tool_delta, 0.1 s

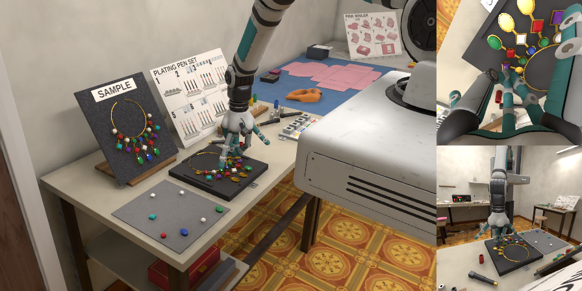R 63 570 1025, 0 100 0, -69 0 72, 0, tips 0 -7 146, 106 -35 135, 6 5 151, -7 5 149, -107 -35 134. Base. Camera 1371, 0 47 88, 100 0 0

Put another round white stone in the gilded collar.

R524489500500500500524t500486500i507498495m506512496r494512499l495499495 B500500500
